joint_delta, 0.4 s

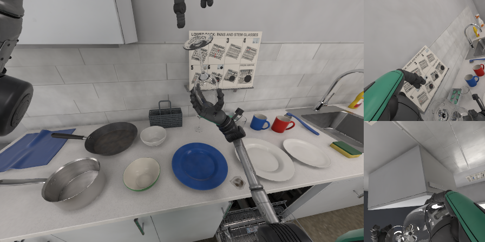R joints 19 10 1 94 139 -61 60, 488 -155 1292, -23 32 92, 72 69 -6, 69, tips 15 6 125, 21 89 125, 4 91 125, -13 85 122, -27 86 109. L joints 103 11 -42 87 70 -87 29, 438 -85 1489, 24 -32 -91, -66 63 -40, 94, tips 15 8 124, 24 -101 126, 6 -101 125, -10 -40 66, -22 -39 59. Torso joints 364. Base. Head -8 33. Camera 100 -12 1440, 82 -11 -57, -13 -99 0

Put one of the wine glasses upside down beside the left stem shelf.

R480489502525509521516485t501530496i499482499m500489499r500496500 L502503487505503512509499t500500500i500501500m500500500r500500500l500500500 B500500500
